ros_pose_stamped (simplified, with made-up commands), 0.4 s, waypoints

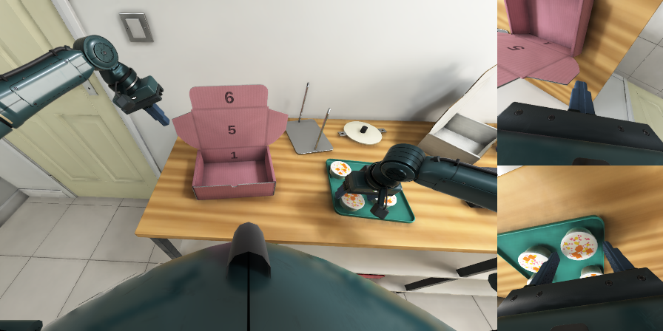R 415 -317 48, 24 -4 -97, 9 100 -2, 82. L 584 252 196, 17 -33 -93, -7 94 -35, 0. Base. Head 0 49. Camera 108 0 535, 66 0 -75, 0 -100 0
right_pose: {position: {x: 0.4151, y: -0.3169, z: 0.0483}, orientation: {x: 0.045, y: 0.991, z: -0.013, w: 0.123}}
right_gripper: {position: 0.0821}
left_pose: {position: {x: 0.5843, y: 0.2521, z: 0.1959}, orientation: {x: -0.050, y: 0.981, z: -0.172, w: 0.077}}
left_gripper: {position: 0.0000}
base: {forward: 0.0000, left: 0.0000, turn_left: 0.000}
head: {pan: 0.000, tilt: 0.850}

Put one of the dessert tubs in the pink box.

right_pose: {position: {x: 0.4142, y: -0.3167, z: 0.0318}, orientation: {x: 0.042, y: 0.991, z: -0.017, w: 0.124}}
right_gripper: {position: 0.0760}
left_pose: {position: {x: 0.5841, y: 0.2523, z: 0.1959}, orientation: {x: -0.050, y: 0.981, z: -0.172, w: 0.077}}
base: {forward: 0.0000, left: -0.0001, turn_left: 0.000}
